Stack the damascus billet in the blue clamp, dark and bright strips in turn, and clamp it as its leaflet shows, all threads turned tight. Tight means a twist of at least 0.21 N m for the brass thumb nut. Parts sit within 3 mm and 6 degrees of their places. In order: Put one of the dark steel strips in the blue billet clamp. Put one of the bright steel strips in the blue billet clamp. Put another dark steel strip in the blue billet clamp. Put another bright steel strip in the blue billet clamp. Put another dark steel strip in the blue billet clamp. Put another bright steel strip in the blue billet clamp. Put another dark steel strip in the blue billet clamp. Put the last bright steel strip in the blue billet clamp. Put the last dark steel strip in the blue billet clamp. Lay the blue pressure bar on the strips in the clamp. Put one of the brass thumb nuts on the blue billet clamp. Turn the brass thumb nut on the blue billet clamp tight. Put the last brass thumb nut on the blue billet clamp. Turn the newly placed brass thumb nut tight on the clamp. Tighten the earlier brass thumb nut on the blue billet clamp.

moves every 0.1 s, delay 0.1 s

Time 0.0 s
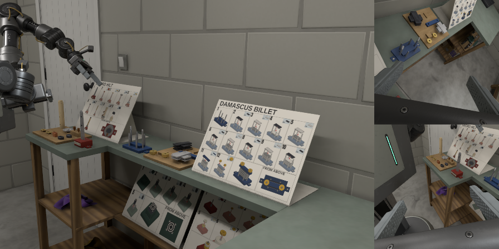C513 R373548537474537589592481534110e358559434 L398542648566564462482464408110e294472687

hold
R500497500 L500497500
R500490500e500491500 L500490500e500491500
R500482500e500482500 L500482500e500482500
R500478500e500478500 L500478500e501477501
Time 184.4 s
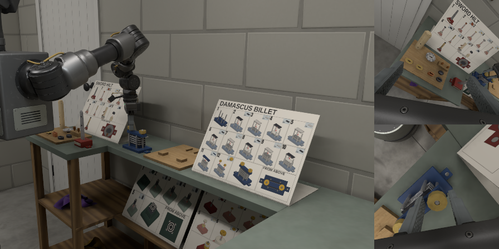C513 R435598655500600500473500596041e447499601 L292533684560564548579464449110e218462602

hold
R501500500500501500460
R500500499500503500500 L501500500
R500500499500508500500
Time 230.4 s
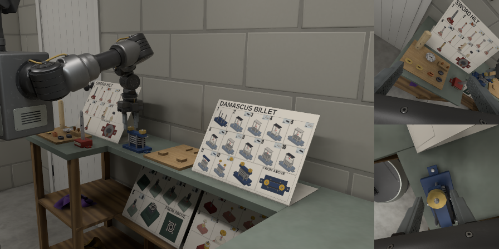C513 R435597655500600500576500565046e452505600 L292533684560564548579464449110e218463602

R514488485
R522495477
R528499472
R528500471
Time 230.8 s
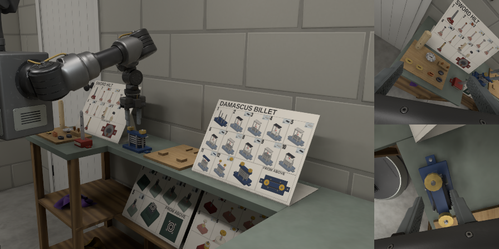C513 R442592648500600500576500565046e460501591 L292533684560564548578464449110e218463602

R522501476e517495478
R514501484
R506500493
R502500498
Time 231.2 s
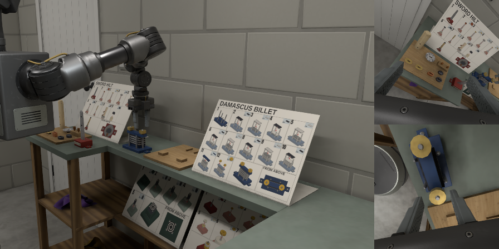C513 R450592640500600500576500565046e465500584 L293533684560564548579464449110e218462602

hold
R501500499
R501500499500499500500
R500501500500497500500
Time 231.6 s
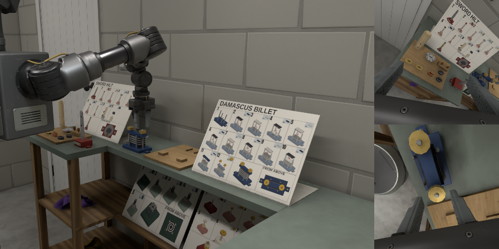C513 R450592639500600500576500565046e465500584 L292533684560564548579464449110e218462602

R500502500500493500500
R500505500500488500500
R501507500500486500500
R500510500500488500500
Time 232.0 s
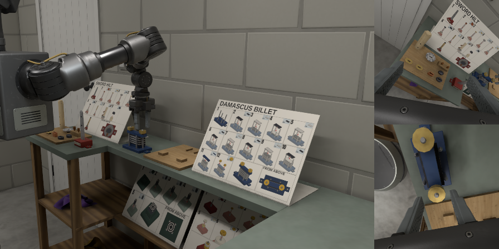C513 R451593639500600500569500572046e465500584 L292533684560564548579464449110e218462602

R500511500500491500500
R500510500500495500500
R500508500
R500505500
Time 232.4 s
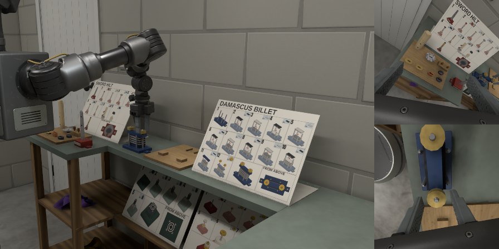C513 R451598639500600500559500581046e465502585 L292533684560564548579464449110e218462602

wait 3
R500499500500500500460
R500500500500500500460
R500500500500500500460
hold
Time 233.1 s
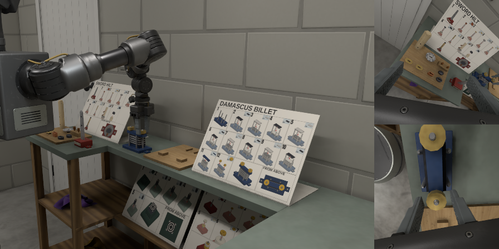C513 R451599639500600500559500581046e465503585 L292533684560564548579464449110e218462602

hold
R500500500500500500460
R500500500500500500469
hold
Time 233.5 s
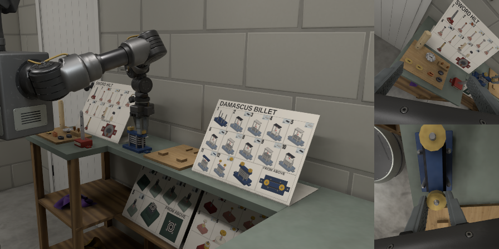C513 R451599639500600500559500581031e465503585 L292533684560564548579464449110e218462602

R500500500500510500500
R500500499500528500500
R501500499500542500500
R500500499500547500500
R500500500500536500500
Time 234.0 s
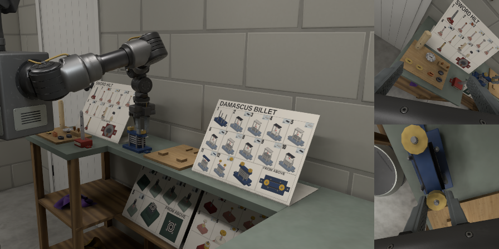C513 R451599639500600500586500551032e467506585 L292533684560564548579464449110e218462602

R500500500500519500500
hold
hold
hold
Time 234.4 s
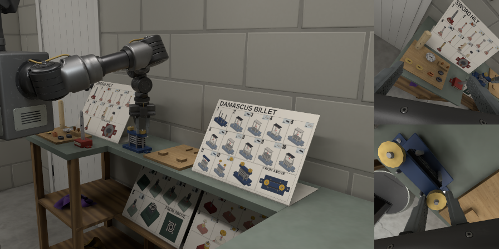C513 R451599639500600500596500529031e467507584 L292533684560564548579464449110e218462602

R501500500500501500519
hold
hold
R500500499500501500500
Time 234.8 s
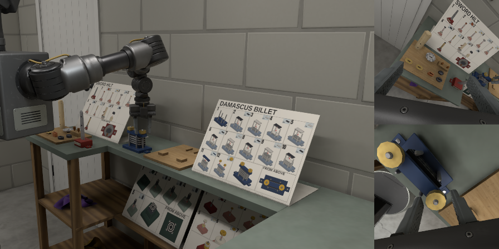C513 R451599639500600500596500528050e467507584 L292533684560564548579464449110e218462602

R499500500
hold
hold
hold
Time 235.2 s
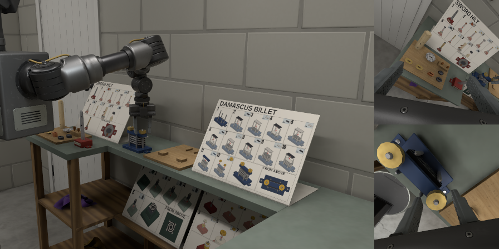C513 R451599639500600500596500528050e467507584 L292533684560564548579464449110e218462602

R500496500
R500491500
R499483499501500499500
R498477496502500498500
R496472492506499497500
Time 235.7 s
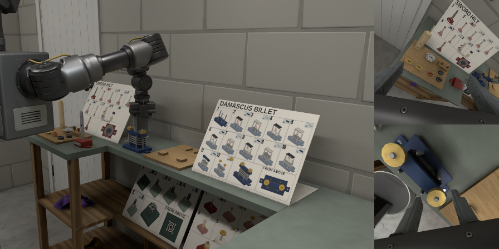C513 R450595639500600500596499528050e467505584 L292533684560564548579464449110e218462602

R493471486510499495500e509477473
R491469481514499493500
R489468477516500492500
R488469478516500492500
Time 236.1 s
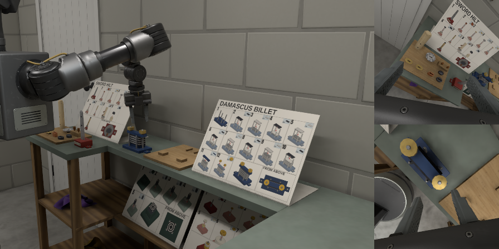C513 R448583634508599514595488528050e471496573 L292533684560564548579464449110e218462602

R488472480515500492500
R491479485511501494500e497478482
R495486489507501497500e493478487
R498493495e495485493
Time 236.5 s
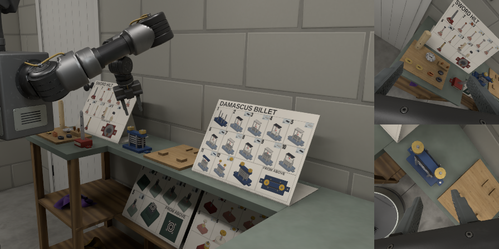C513 R443571625518592535593472523050e472487562 L292533684560564548579464449110e218463602

R500498498501500500500
R500500500500500500500 L501500500
hold
R500500500
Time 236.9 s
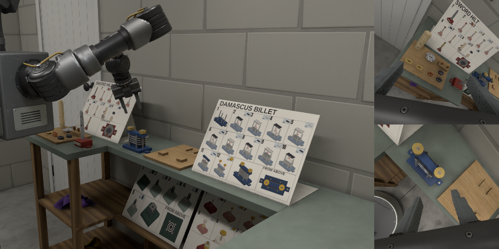C513 R443570624519591538593471522050e471484560 L292533684560564548579464449110e218462602

hold
R500500500
hold
L500500500
